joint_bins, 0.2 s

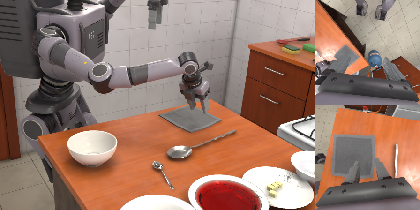R joints 74 26 -50 52 -104 87 -49, 636 -226 81, 21 39 -90, 91 -40 4, 44. L joints 137 2 -105 67 -43 98 -118, 404 0 322, 0 0 -100, 0 100 0, 94. Torso joints 353. Camera 747 -1525 650, -19 90 -40, 97 22 5

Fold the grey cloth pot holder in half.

143 101 118 87 116 124 145 120 128 128 128 128 128 128 128 255 128
